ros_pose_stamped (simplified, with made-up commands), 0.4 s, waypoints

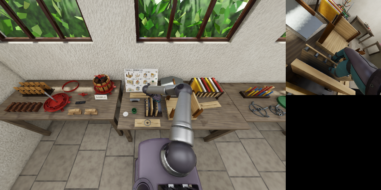R 605 7 904, 1 -1 -100, 0 -100 1, 11, tips 15 34 125, 23 60 126, 6 60 125, -10 40 64, -21 39 58. Base. Head 0 52. Camera 19 154 1759, 61 0 -79, 0 -100 0
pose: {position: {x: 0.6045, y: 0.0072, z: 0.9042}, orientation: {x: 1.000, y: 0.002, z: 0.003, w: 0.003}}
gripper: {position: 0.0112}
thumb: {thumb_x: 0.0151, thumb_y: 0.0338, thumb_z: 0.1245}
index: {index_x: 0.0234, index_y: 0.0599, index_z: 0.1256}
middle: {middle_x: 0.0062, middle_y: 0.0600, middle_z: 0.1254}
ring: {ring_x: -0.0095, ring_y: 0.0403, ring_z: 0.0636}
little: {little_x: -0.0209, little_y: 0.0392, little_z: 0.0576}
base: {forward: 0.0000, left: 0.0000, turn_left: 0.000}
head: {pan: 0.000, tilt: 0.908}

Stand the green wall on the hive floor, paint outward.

pose: {position: {x: 0.6045, y: 0.0066, z: 0.9460}, orientation: {x: 1.000, y: 0.002, z: 0.003, w: 0.003}}
gripper: {position: 0.0000}
thumb: {thumb_x: 0.0172, thumb_y: 0.0524, thumb_z: 0.1181}
index: {index_x: 0.0221, index_y: 0.0497, index_z: 0.1222}
middle: {middle_x: 0.0054, middle_y: 0.0508, middle_z: 0.1216}
ring: {ring_x: -0.0095, ring_y: 0.0403, ring_z: 0.0594}
little: {little_x: -0.0203, little_y: 0.0392, little_z: 0.0549}
base: {forward: 0.0000, left: -0.0001, turn_left: 0.000}
